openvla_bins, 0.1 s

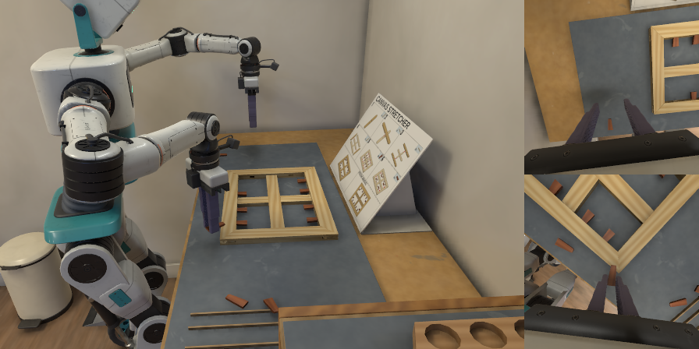R -127 126 975, 2 89 45, 57 36 -74, 19. L -34 -195 1421, 3 89 45, 7 44 -89, 58. Base. Camera 613, -3 -89 -45

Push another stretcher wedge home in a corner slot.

132 122 140 128 102 115 30 128 128 128 128 128 128 116 128 128 128
